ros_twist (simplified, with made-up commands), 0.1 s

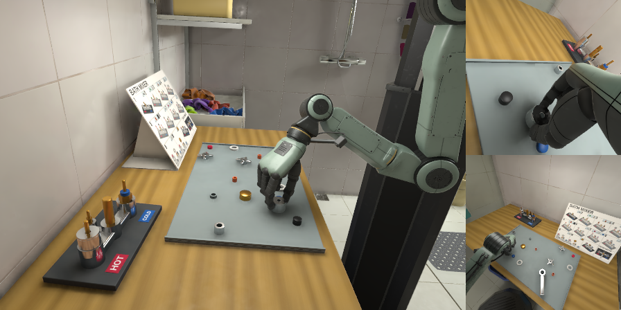R 334 -204 37, 0 0 -100, 99 -16 0, 20, tips 20 28 149, 21 81 150, 8 52 85, -14 48 76. Base. Camera 896 143 456, -67 -62 -41, -69 72 5

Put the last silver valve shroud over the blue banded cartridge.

twist: {linear: {x: 0.084, y: -0.066, z: 0.090}, angular: {x: -0.05, y: 0.07, z: -0.09}}
gripper: {position: 0.005}
thumb: {thumb_x: 0.000, thumb_y: 0.000, thumb_z: 0.000}
index: {index_x: 0.000, index_y: 0.000, index_z: 0.000}
middle: {middle_x: 0.000, middle_y: 0.004, middle_z: -0.012}
ring: {ring_x: 0.000, ring_y: 0.000, ring_z: 0.000}
cmd_vel: {linear: {x: 0.000, y: 0.000}, angular: {z: 0.00}}
